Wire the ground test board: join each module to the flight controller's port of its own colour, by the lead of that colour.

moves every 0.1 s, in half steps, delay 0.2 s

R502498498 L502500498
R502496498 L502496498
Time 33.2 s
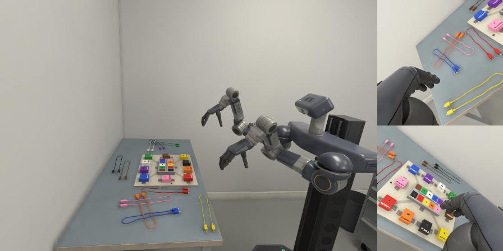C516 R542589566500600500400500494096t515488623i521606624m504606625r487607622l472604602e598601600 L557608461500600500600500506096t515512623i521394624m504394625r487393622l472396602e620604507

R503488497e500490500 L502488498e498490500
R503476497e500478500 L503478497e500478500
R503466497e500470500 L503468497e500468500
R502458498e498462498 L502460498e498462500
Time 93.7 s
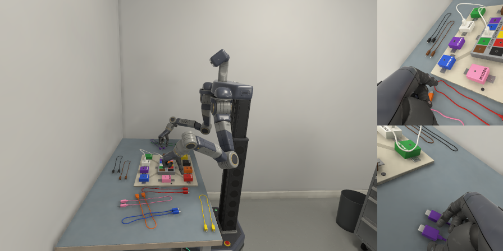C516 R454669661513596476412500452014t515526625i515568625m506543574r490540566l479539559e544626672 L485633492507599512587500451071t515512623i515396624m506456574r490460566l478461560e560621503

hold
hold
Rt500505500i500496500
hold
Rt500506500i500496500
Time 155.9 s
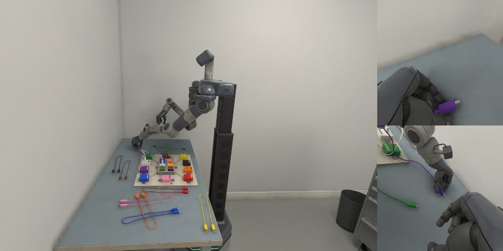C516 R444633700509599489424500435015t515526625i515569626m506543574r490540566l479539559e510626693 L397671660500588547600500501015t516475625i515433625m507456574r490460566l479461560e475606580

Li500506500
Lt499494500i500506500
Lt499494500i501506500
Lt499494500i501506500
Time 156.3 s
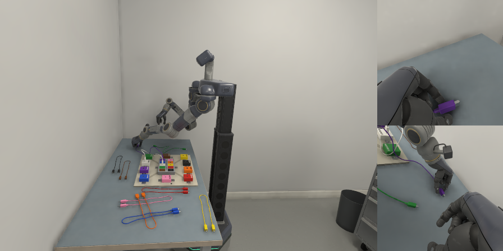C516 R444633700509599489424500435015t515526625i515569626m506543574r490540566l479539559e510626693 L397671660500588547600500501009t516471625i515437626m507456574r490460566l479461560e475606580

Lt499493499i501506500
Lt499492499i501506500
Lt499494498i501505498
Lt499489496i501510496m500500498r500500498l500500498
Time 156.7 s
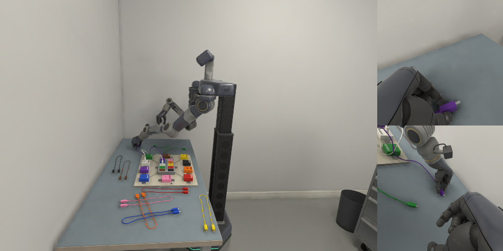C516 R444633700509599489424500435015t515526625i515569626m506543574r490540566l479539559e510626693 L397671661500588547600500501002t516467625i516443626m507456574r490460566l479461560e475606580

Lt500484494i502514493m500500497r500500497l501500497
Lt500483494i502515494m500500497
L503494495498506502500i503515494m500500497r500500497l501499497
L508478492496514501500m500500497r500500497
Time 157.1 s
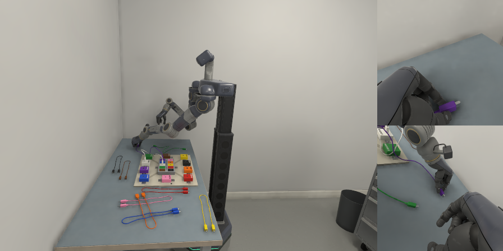C516 R444633700509599489424500435015t515526625i515569626m506543574r490540566l479539559e510626693 L397671661500588547600500501000t516465625i516445625m507456571r490460564l479461557e475606580

L515466489494528501500t501489497i502511496m500500497l500500498
L522466484489544502500t501493498i501507497m500500497r500500497l500500498
L527470481487556503500i500508497m500500497l500500498
L529476480487560505500t501491498i501509497m500500497r500499498l500499498
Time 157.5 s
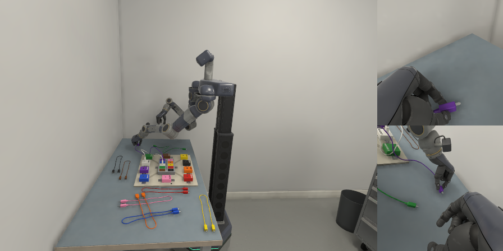C516 R444633700509599489424500435015t515526625i515569626m506543574r490540566l478539559e510626693 L399666659506590543599500485000t515465625i517444626m507456568r490460561l479460555e474607575

L531482480486562507500t501489497i501511496m500500497r500499498
L531484480486564507500t502488497i502513496m500499498l500499499
L531486480488564510500t502486496i502514495m500499498r499499498l500499499
L533490479491562512500t502485495i503515494l500499499
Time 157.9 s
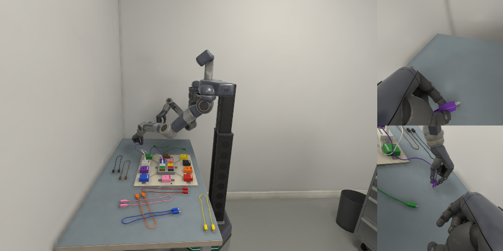C516 R444633700509599489424500435015t515526625i515569626m506543574r490540566l479539559e510626693 L405663654517594529586500448000t515465625i516444626m507456565r490459558l479460553e472605569

L533490479491562512500t502489497i502511496l500499499e489486495
L533490479491562512500t502488496i502512496r500499499e486482499
L533494479495562515500t502486496i502514495r500498499e490488500
L536496477497562516500t501491497i501510497
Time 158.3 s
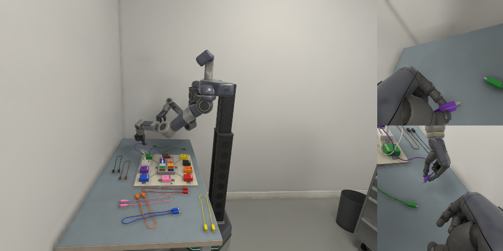C516 R444633700509599489424500435015t515526625i515569626m506543574r490540566l479539559e510626693 L413660649519598510547500412000t516465625i516444626m507455563r490458556l478458551e470603567

L536494477497562516500t501493498i501508497
L534494477499562514500t501492498i501509497m500500501r500500501
L534496475501562515500t501490497i502511496
L536498475503562515500t501491497i501509497
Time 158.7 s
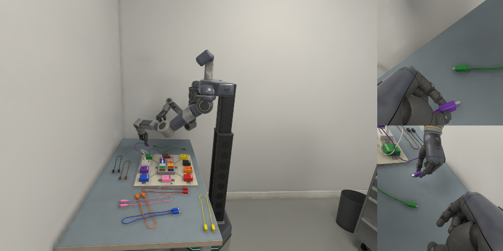C516 R444633700509599489424500435015t515526625i515569626m506543574r490540566l478539559e510626693 L420659644509600500501500400001t516465625i516444626m507455563r490457556l478458551e469601566

L537500473505562513500t501492498i501508498l501501501
L535498473507562514500t501491497i501510497
L534498475507562514500t501492498i501509497
L535500473508562512500t501491497i502510496e495492495
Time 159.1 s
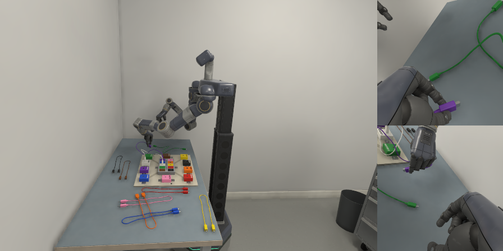C516 R444633700509599489424500435015t515526625i515569626m506543574r490540566l479539559e510626693 L427659639498600502455501411001t516465625i516444626m507455564r490457557l478459552e469601565

L533502472510562510500t501492498i501508497e493492492
L533502472512562509500t501491498i501509497e497496497
L533502472513560507500t501492498i501508498e498498500
L531504472513560505500r500501500
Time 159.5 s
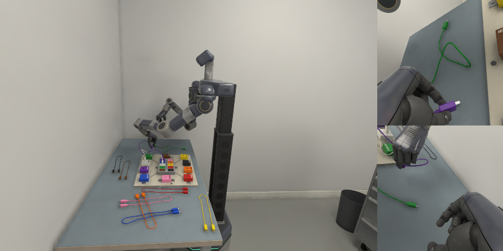C516 R444633700509599489424500435015t515526625i515569626m506543574r490540566l478539559e510626693 L433659634492599512419500442001t516466625i516444626m507455564r490457557l479459552e468601563

L528504475513554505500m500501501
L522506482510542502500
L515506487506526501500
L506502493502512500500r500500501
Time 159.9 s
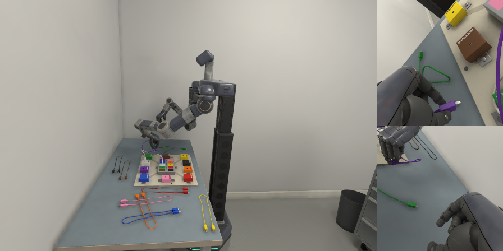C516 R444633700509599489424500435015t515526625i515569626m506543574r490540566l479539559e510626693 L440660629495597525402500481001t516465625i516444626m507456564r490458557l479459552e468601562

hold
hold
hold
L502510498498498500500
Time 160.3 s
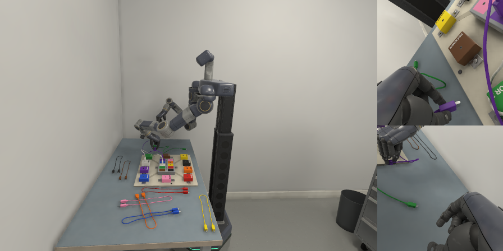C516 R444633700509599489424500435015t515526625i515569626m506543574r490540566l478539559e510626693 L441661628498596527401500490000t516465625i516444626m507456565r490458558l479459552e468601563

L502522498
L502526498496500501500
L503522497
L504508491502500500500
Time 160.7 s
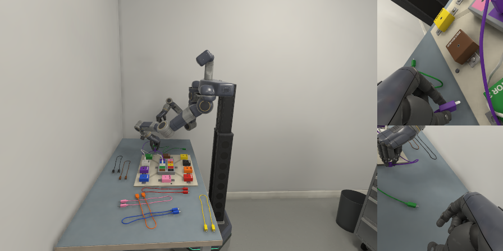C516 R444633700509599489424500435015t515526625i515569626m506543574r490540566l478539559e510626693 L441664628498597526401501489000t516465625i516444626m507456565r490458558l479459552e468601564

L503496484508500500500
L504492480514500501500
L505492479516500502500
L505494477516500502500i502510496
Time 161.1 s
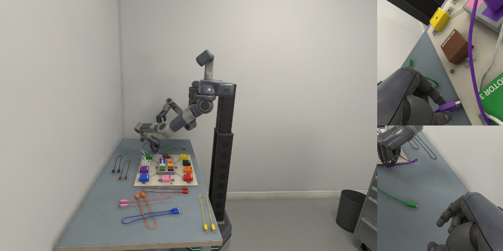C516 R444633700509599489424500435015t515526625i515569626m506543574r490540566l479539559e510626693 L441666626497596528401500489000t516465625i516444626m507456565r490458558l479459552e469602563

L505498477514500501500t502490497i502511496r500500499
L503500484508500502500t502488496i502512495m500499499
Lt503486496i502513495r500499498l500499499
Lt501484495i502514495m500499498
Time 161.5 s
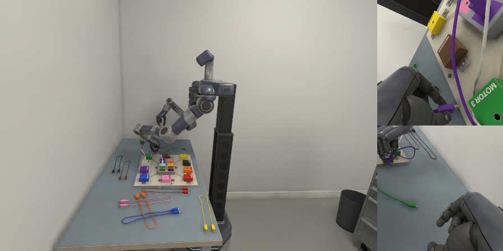C516 R444633700509599489424500435015t515526625i515569626m506543574r490540566l479539559e510626693 L441664622496592539401500489000t515466625i516445626m507456565r490458558l479459552e473606555

Lt501483494i502515494
Li503515494
hold
L502494498t503480493i504519492
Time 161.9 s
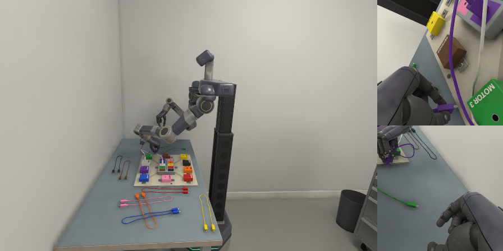C516 R444633700509599489424500435015t515526625i515569626m506543574r490540566l479539559e510626693 L442664622496592539401500489000t514465625i516444626m507455563r490457556l478458551e473606554

L502476500500498500500t504477491i504522490e493490494
L500452498500492500500t503481493i499518492e496490481
L501426486502480500500t504489497i494510496e509502459
L503412470502464500500t506490497i500510496
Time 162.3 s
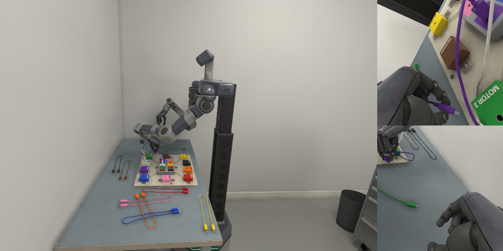C516 R444633700509599489424500435015t515526625i515569626m506543574r490540566l478539559e510626693 L441661622495592539401500488000t511463624i521445626m507455563r490457556l478458551e473606554

L501420457502450500500i502511496
L501434451504440501500t504486496i502514495
L501448451504438501500t504483495i503516494
L501460451502438502500t504481494i503518493
